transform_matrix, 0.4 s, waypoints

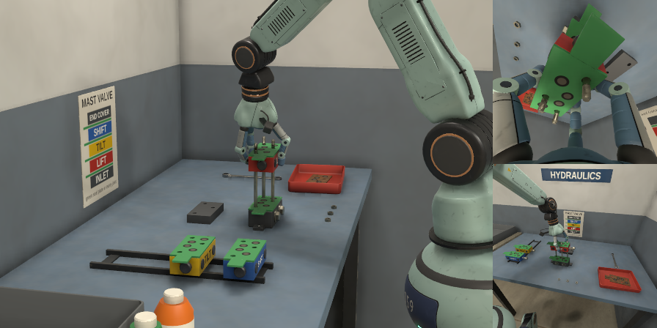R 269 -399 147, -7 -24 -97, 92 -39 3, 45, tips 0 -54 146, 14 11 143, -16 11 144. Base. Camera 583 1232 505, -17 -96 -22, -98 17 0
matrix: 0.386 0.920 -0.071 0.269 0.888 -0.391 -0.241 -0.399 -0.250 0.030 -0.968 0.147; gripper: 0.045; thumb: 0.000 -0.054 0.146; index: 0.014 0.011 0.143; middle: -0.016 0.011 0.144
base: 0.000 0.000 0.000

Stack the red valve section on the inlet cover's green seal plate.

matrix: 0.326 0.923 -0.204 0.269 0.758 -0.384 -0.528 -0.396 -0.566 0.018 -0.824 0.140; gripper: 0.030; thumb: 0.000 -0.024 0.140; index: 0.015 -0.006 0.139; middle: -0.014 -0.007 0.138
